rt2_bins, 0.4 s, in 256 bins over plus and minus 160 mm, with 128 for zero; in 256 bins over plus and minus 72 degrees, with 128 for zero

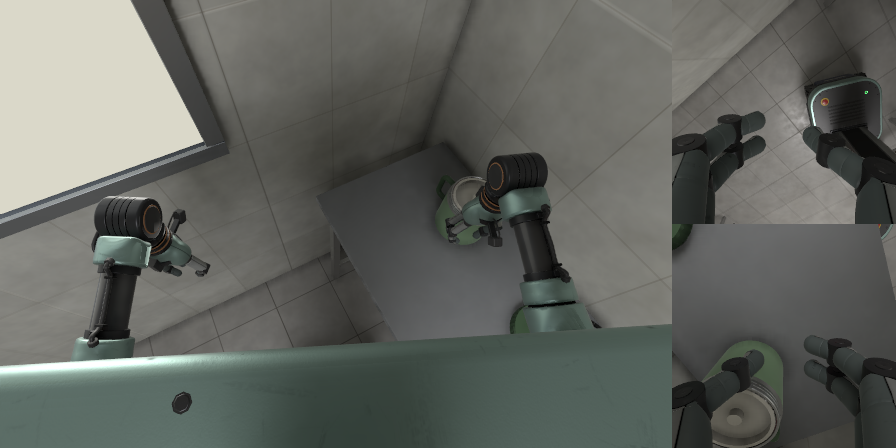R 429 -326 969, 0 0 -100, 0 100 0, 33, tips 0 -26 145, 12 25 147, -12 25 146. L 381 304 970, 0 0 -100, -29 -96 0, 31, tips 0 25 145, 12 -24 146, -12 -23 146. Base. Camera 116 -4 1658, 46 -3 -89, -6 -100 0

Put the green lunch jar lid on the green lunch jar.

0 127 129 129 128 128 128 187 128 128 128 128 128 128 128 128 128 127 130 128 128 128 128 192 128 128 128 128 128 128 128 128 128 134 122 125
